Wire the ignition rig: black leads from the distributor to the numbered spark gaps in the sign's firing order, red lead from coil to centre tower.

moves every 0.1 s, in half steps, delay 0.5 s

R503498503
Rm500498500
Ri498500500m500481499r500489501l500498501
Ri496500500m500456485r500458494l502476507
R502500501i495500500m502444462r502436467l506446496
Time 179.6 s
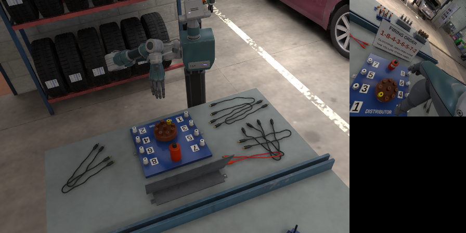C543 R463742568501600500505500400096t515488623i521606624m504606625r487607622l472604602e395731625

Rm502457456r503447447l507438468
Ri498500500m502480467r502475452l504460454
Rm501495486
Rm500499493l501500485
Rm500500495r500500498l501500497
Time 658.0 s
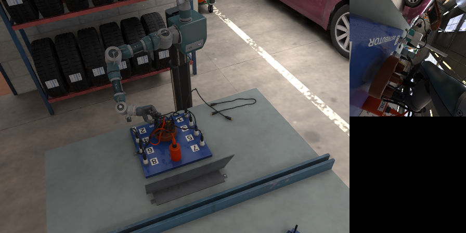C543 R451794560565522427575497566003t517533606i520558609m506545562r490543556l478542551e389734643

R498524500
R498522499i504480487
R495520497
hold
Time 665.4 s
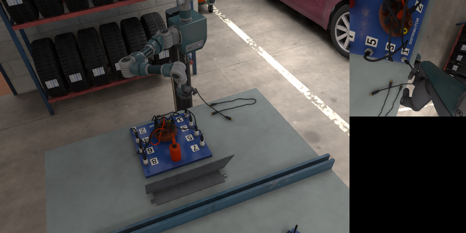C543 R503773586572568516430569519013t517527606i518567608m506543574r490540566l478539560e417734613

R548514502468476512500e545492480
R550518504468476512500
R554520503468476512500
R557526504468476512500
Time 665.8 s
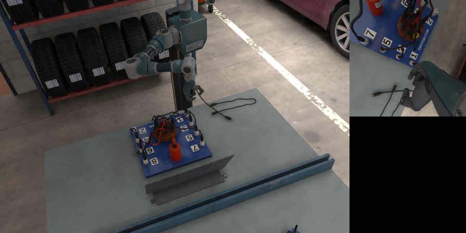C543 R512774586563576513424564492013t517527606i518567608m506543574r490540566l478539560e425733608

R557530504469476514500
R559536506469476514500
R564542507469478514500
R566554508467480515500
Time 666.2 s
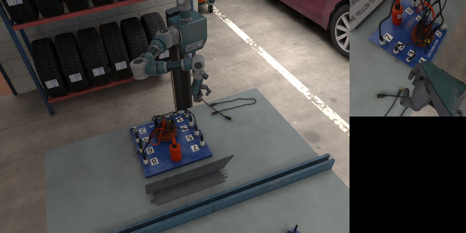C543 R521778586555584506423553465013t517527606i518567608m506543574r490540566l478539560e435732604

R568564509467480515500
R567578512467480515500
R565588512468482512500
R551592514473486509500
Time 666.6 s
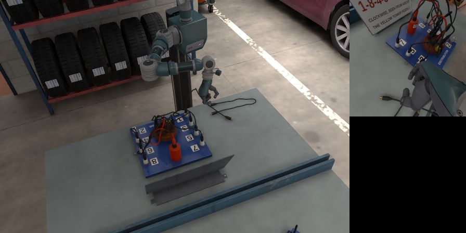C543 R532784586546589496426536443013t517527606i518567608m506543574r490540566l478539560e448733600

R538584511481490507500
R520566505
R509548504
R500526502
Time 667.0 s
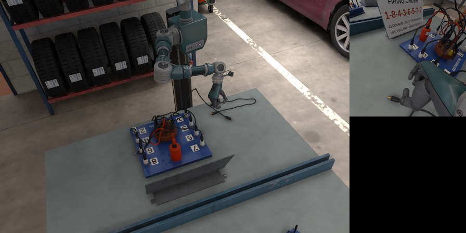C543 R546797586538591482433513427013t517527606i518567608m506543574r490540566l478539560e466738599

hold
hold
hold
R502506508
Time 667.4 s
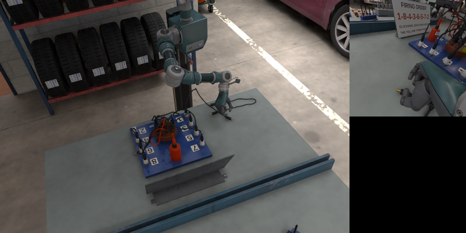C543 R554814587534590472438499421013t517527606i518567608m506543574r490540566l478539560e479747601

R503514512502498500500
R502520514
R500522508
R501526506
R503528503
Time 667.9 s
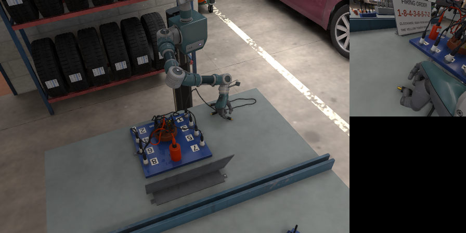C543 R554818587535589472438499422013t517527606i518567608m506543574r490540566l478539560e479749601

R501522504
R499516502
R499508502
hold
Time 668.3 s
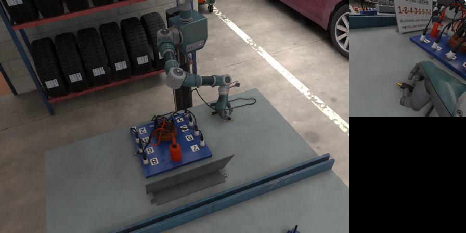C543 R554821589535590473439500421013t517527606i518567608m506543574r490540566l478539560e480751602

R500506502m500501502
Rt500505500i500495500
Rm500500502
Ri500495500
